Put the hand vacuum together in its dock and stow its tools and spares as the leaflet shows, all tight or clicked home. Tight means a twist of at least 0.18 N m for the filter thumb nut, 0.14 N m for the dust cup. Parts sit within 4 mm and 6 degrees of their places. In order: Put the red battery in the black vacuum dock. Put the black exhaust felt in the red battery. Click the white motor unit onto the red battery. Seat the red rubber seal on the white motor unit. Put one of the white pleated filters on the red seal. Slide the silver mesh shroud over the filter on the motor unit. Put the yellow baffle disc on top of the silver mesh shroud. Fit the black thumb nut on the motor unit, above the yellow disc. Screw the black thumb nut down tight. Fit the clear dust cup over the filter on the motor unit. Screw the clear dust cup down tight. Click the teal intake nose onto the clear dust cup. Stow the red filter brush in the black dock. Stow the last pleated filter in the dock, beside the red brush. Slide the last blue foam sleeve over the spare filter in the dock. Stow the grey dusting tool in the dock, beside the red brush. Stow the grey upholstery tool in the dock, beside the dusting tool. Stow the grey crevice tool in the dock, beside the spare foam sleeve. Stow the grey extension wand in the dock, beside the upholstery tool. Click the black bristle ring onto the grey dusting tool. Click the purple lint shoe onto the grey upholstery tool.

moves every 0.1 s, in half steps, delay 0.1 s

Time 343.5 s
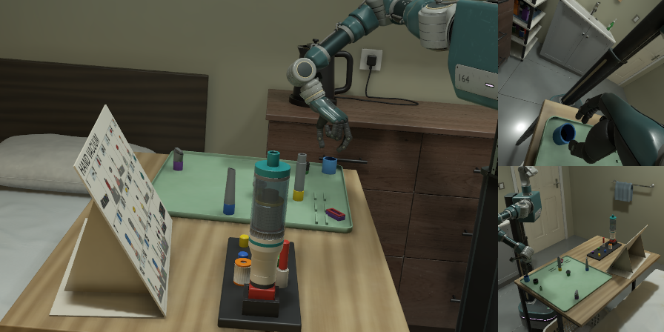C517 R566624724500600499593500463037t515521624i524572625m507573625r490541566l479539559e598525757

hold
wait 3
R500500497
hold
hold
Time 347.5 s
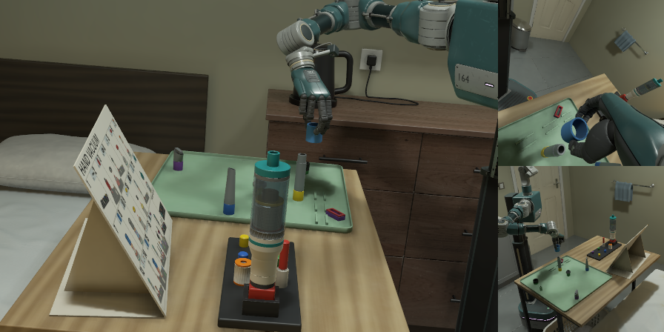C517 R544593654501600500539500408037t515521624i524573625m507573625r490541566l479539559e568532743

R465494382499532501500
R465496382499532501500m500499500e421502426
R463498383499532501500t500502500r500500498l500500499
R463500383499530501500i501499500l500500498
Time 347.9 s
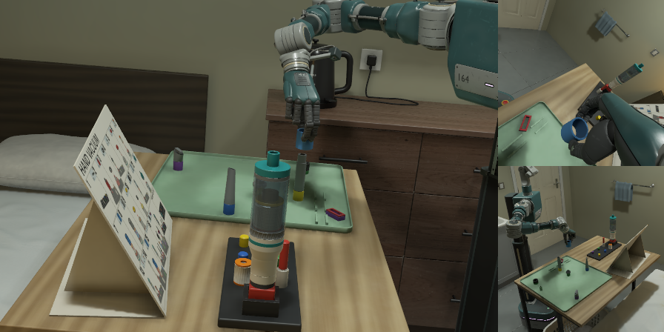C517 R537592634501600500521500402037t516521624i523573625m507573625r490541566l479539559e556533733

R465504384499530501500m500499500r500500497
R463506383500532503500
R463510383500532503500i500498500l500500499
R465512382500532503500e453500396
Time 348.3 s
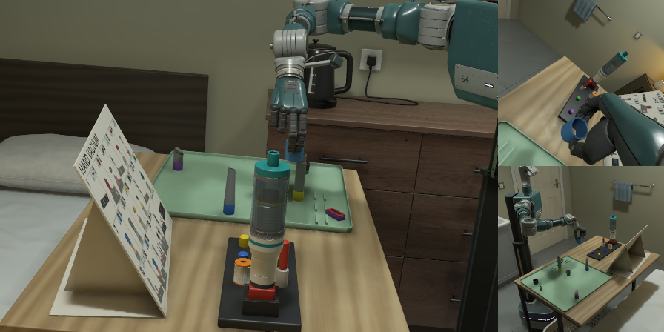C517 R529592608501600500497500400035t516522624i524573625m507572625r490541563l479539557e539533709

R465516384499532501500e462504393
R465516384499532501500e469504389
R463520386500532503500t500501500
R463524386500530503500i500499500r500500501l501500501
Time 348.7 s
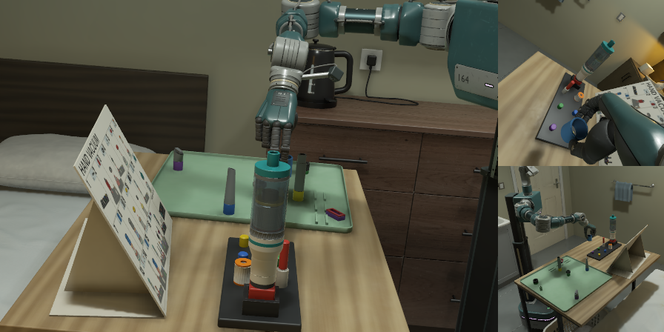C517 R522595584501600500475500403035t515522624i524572625m507571625r490541563l478539557e533534686

R463528386500530503500
R463532389500532503500t500500501
R465538390500532503500l500500501
R466544394500532503500i499500500r500500501e523528374
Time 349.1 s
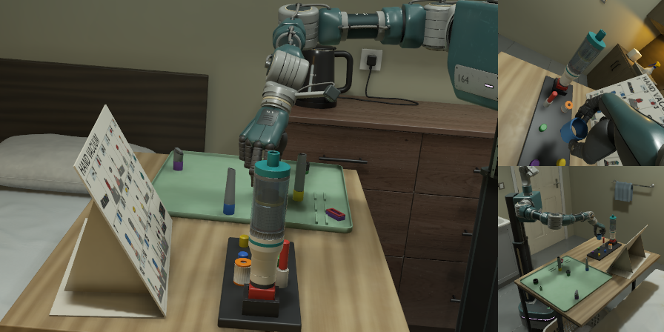C517 R515599564501600500458501409036t515521624i524572626m507571625r490541564l479539558e532537668

R468556401500532503500t500502500i500499500m500499500e532530375
R472562414500530503500
R481566439500524503500i500498500
R490556468500518503500m500499500
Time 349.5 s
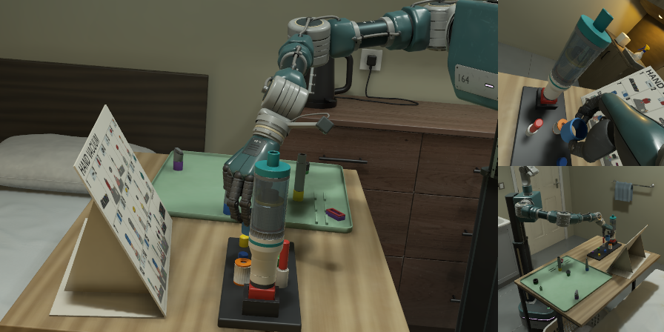C517 R509609544501600500440501420035t515521625i524572626m507571625r490541565l479539558e538543644

R496536490
R497516500500504503500
hold
hold
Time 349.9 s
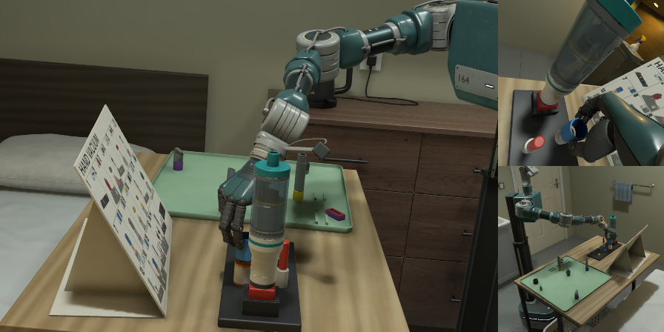C517 R507617540501600500434500425035t515521625i524571626m507570625r490541565l479539558e542547637

hold
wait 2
R504498501
hold
R504498501
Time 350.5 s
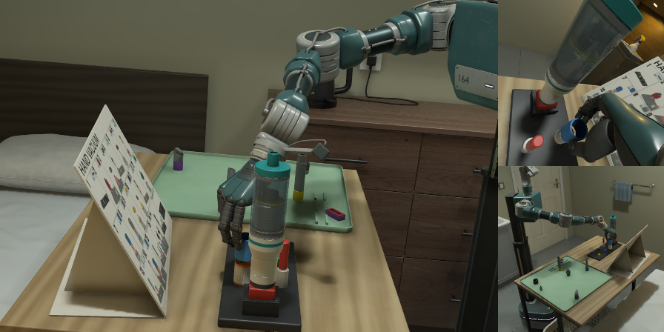C517 R507617540500600500434500425035t515521625i524571626m507570625r490541565l479539558e542548638

hold
hold
R494500509491500492500
R486502514484500482500
R485506519480500478500
